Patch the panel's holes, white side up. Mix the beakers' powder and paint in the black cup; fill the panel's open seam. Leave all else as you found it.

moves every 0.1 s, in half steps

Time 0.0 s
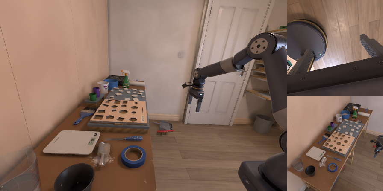C520 R589596460500600500491500600110e617495392

hold
R494492492
R484480479
R470460463501498502500
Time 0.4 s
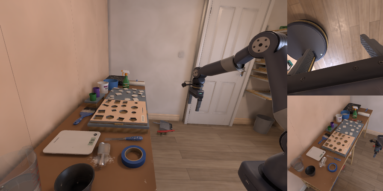C520 R587593457500600500491500600110e617494390

R455442446502498503500
R446434438501498504500
R444432435
R447434432500498503500
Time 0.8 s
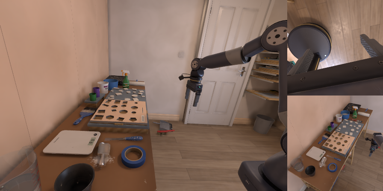C520 R575578444498600501490499599110e617488378

R447434430501496504500
R449438426
R453444420500498503500
R455450416501498504500
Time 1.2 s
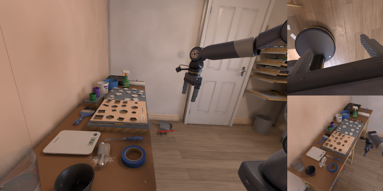C520 R564565427495600502488498599110e619483365

R462458416501496504500
R465462414501496504500
R469466408501498504500
R471472404501498504500
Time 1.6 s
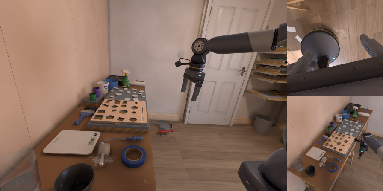C520 R556557407492600503486496599110e624479354

R473476400501496504500
R473478398501496504500
R475480396501496504500
R478480397501496504500
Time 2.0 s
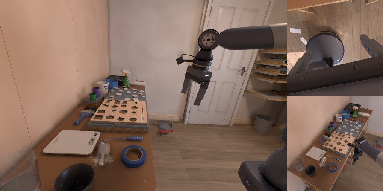C520 R550552384489599505483493598110e631478346

R482480399501496504500
R488480397499496506500
R495480396
R503478400501498504500
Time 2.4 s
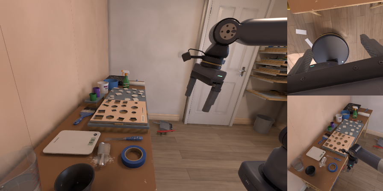C520 R548548362486599505481492598110e637477342

R509478401501496504500
R516478401499496506500
R521478402501496504500
R529478401501496504500
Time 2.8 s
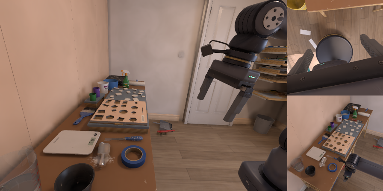C520 R552543340482598507479489597110e646478342

R534478402501496504500
R541476404501496504500
R543476408501496504500
R546478411501496504500
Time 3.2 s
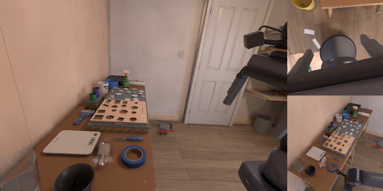C520 R561538318478597508476487596110e651479347

R550478413501496504500
R555476416500496503500
R558476421500496503500
R565474426501496504500
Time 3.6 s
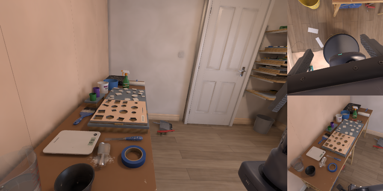C520 R573533300474596508474485595110e651479353

R571474432501496504500
R578474437501494504500
R581474442501494504500
R586474445501496504500
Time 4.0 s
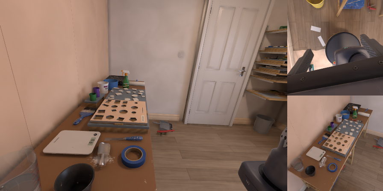C520 R591527286469595509471482594110e646479357

R590474447501496504500
R590474450502496503500
R588474451502496503500
R574478459502496503500
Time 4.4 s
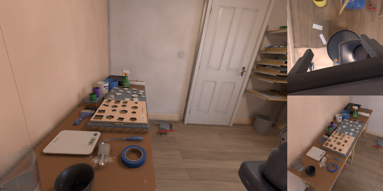C520 R610521275465593509469479593110e640478355

R556484471
R531492484500498500500
R511496494
hold
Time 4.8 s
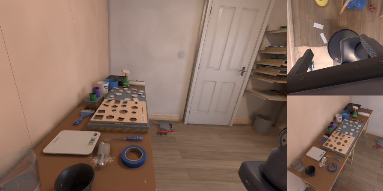C520 R616520272464593509469479593110e638478351

hold
hold
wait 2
R497500502
hold
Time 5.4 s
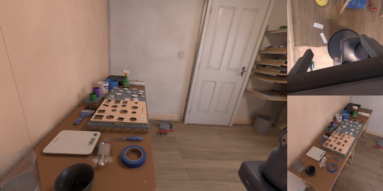C520 R616520272464593509468479593110e638478351

hold
hold
B500498500
B502494500
B503488499
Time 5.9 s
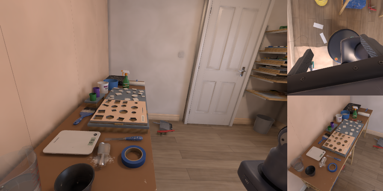C520 R615520273464593509468479593110e638478352

B505482499
B506476499
B508470499
B509465498
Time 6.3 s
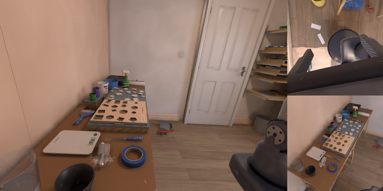C520 R611520285464593509469479593110e634478362

B511460498
B512455498
B513450497
B514446497
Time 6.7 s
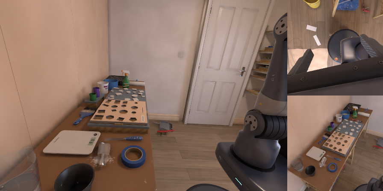C520 R603520305465593509470479593110e627478381

B515443497
B516439497
B517437497
R500498503 B517435497
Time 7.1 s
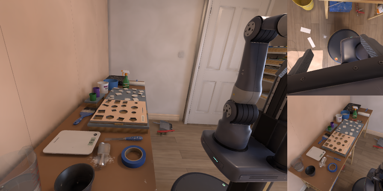C520 R593520332465593510470479593110e619478407

B518432497
B518431496
B518430496
B518430496
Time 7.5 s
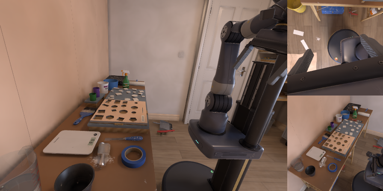C520 R583520363465593510471479594110e609478437

B518430497
B518432497
B518433497
B517434496
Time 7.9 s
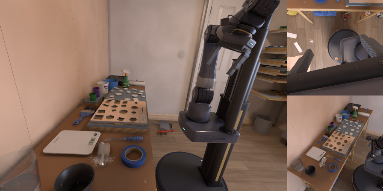C520 R572520393465593510472479594110e599478467

B516437497
B516439497
B515442497
B514446497
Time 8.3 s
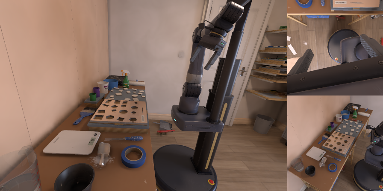C520 R563520420465593511473479594110e590478494

B513450498
B512454498
B511460498
B510465498
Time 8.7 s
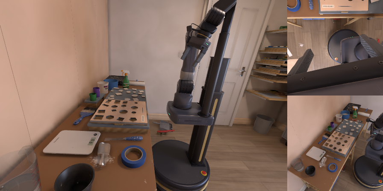C520 R557520439465593511474479594110e584478514

B508470498
B506475499
B505481499
B504487499
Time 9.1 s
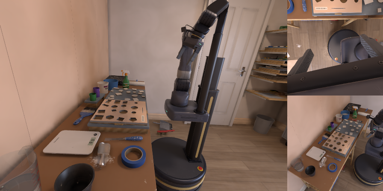C520 R554520449465593511474479594110e581478526

B502493499
hold
hold
hold
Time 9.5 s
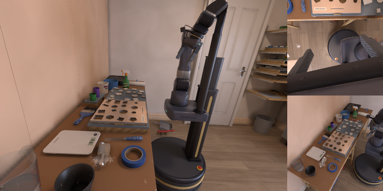C520 R553520450465593511474479594110e580478528

hold
hold
R491510512499506498460
R480524523496514498460
R466542538493524498460
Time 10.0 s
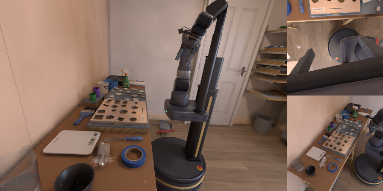C520 R551522452467593512479480596098e581478529

R454556549492530496460
R451560554492534496461
R449562556492536496500
R449562556492536496500
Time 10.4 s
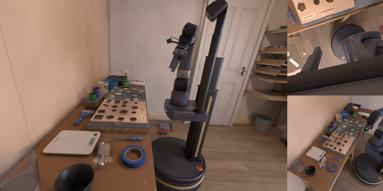C520 R541535464473595514503487599062e586479535

R449564556492536496500
R449564556492536496500
R450562553492536496500
R448562554490536497500
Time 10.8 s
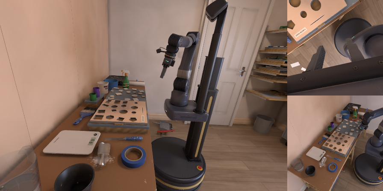C520 R530550476480597514530492595050e591480534

R448562554490534497500
R448562554492534496500
R450562553492536496500
R450564553492536496500
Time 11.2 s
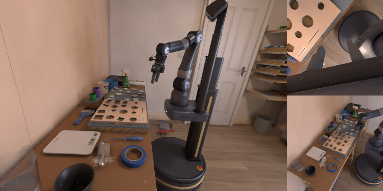C520 R518564488488599512555497584050e591479527

R447564552492534496500
R447562552492534496500
R447562552493536498500
R447564552492536496500
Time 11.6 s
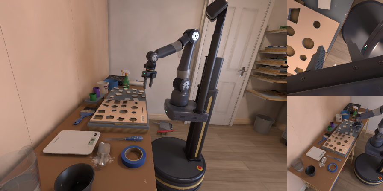C520 R507578499494599508575500566050e580477519

R447564552492534496500
R447562552492536496500
R448562551492534496500
R447562552493530498500
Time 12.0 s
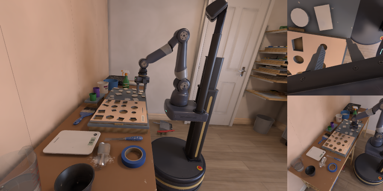C520 R496592511499600502590500543050e561479517

R450560550496524498500
R460548540497514500500
R472532526
R487516512
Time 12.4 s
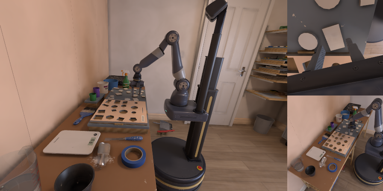C520 R487603520500600499595500532050e546484519

hold
hold
hold
hold
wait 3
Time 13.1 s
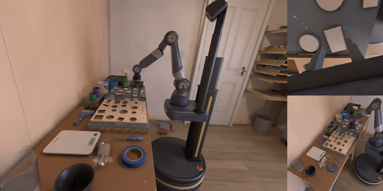C520 R486604520500600500595500532050e546484519

R504516499
R504532499
R504536499
R503530500
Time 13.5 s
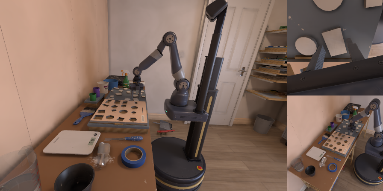C520 R487609520500600500595500532050e542486519

R501516502
R501508502
hold
R500500500
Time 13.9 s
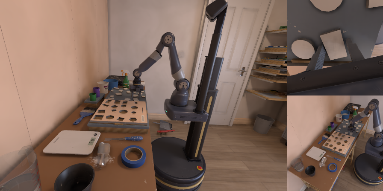C520 R487612520500600500595500532050e540487519

R500500500500500500484
hold
hold
hold
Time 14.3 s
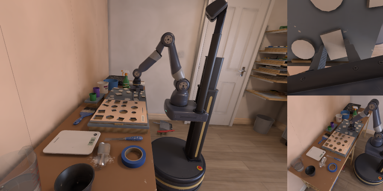C520 R487612520500600500595500532041e540487519

R501496502
R501480502
R499462498500502500500
R482442486500504500500
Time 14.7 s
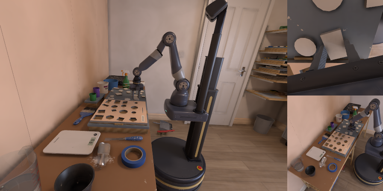C520 R487608520500600500595500532041e543485519

R461436474500508500500
R438456461500516500500
R422482449500522500500
R414498445500524500500
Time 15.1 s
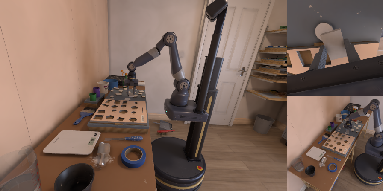C520 R474598511500600500598500521041e540487516

R412502443500524500500
R416508445498520501500
R426514451498516501500
R448514467498510501500
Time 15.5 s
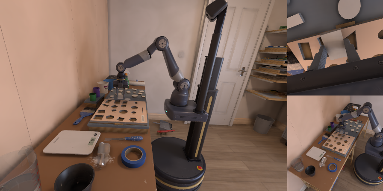C520 R455600499501600500600499505041e526496510

R468512481
R487506492500502503500
hold
hold
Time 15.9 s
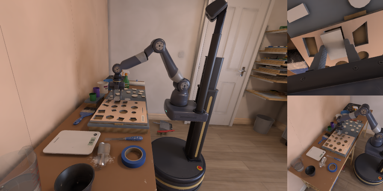C520 R451602496500600500600500503041e522498509

R501498502
R501500502
R503508498
R502516493
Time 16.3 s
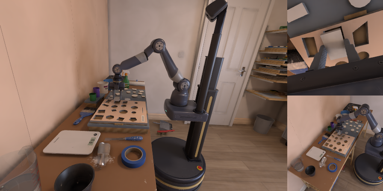C520 R451604496500600500600500503041e522499508

R501516494
R500512500500502500500
R501508502
R503506500
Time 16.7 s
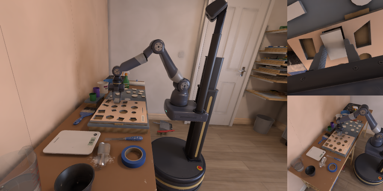C520 R451606495500600500600500502041e521500508

R503506500
R501508502
hold
hold
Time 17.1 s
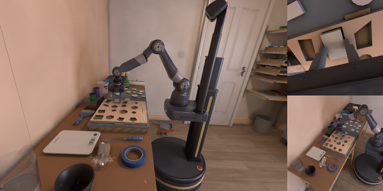C520 R451608495500600500600500502041e520501508

R501500502500500500510
R503500500500500500506
hold
hold
R501496502
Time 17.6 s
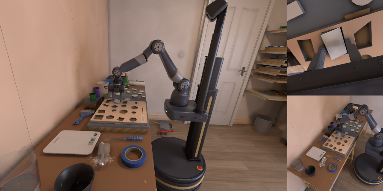C520 R451608495500600500600500502047e520501508

R501486502
R500476503500498500500
R499472508500494500500
R494472519500488500488
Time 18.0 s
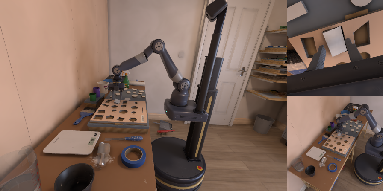C520 R451604496500600500600500504047e521499508

R487476542500478500500
R478482567500470500500
R471490582500466500500
R467496590500466500500
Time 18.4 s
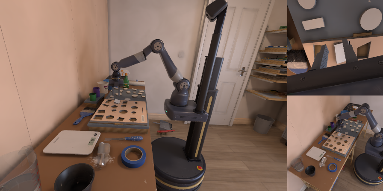C520 R446600509500600500597500525035e520500514

R467500590500466500500
R467498590500464500500
R467498590500464500500
R467498590501466502500
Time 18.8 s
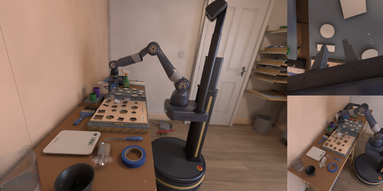C520 R438600529500600499587500550035e515505523

R469500588501466502500
R469498588500464500500
R468498591500464500500
R467500590501466502500
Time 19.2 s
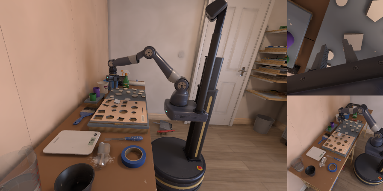C520 R431600549501600499570500571035e509513533

R469508586501468502500
R471514582503470500500
R480518563502476499500
R488516537500486500500
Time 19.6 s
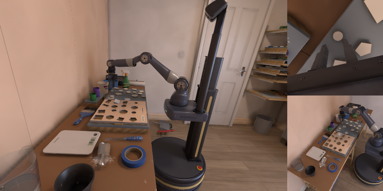C520 R424603566501600500553500585035e503525542

R495510516
R499502506
hold
hold
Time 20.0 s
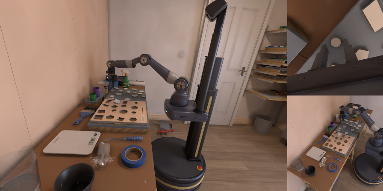C520 R424605568501600500551500586035e502527543

R506518498500498500500
R509538496501496502500
R508538497
R504522499
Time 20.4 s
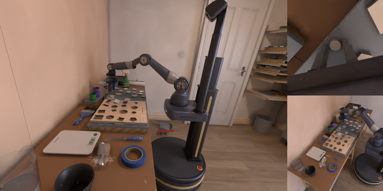C520 R425611568500600500549500587035e502527543

R503510500
R502504499
R502500499
hold
R503498500500500500483
